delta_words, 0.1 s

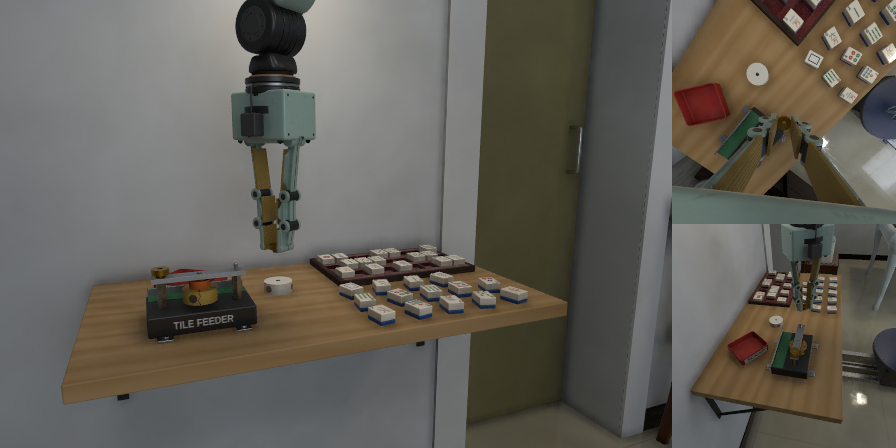R -103 174 829, 0 100 -1, 81 -1 -58, 25. Camera 312, 0 18 98, 100 0 0

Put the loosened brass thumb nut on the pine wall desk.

R right 4 down 22 away 1 tipaway 1 cw 20 close 6
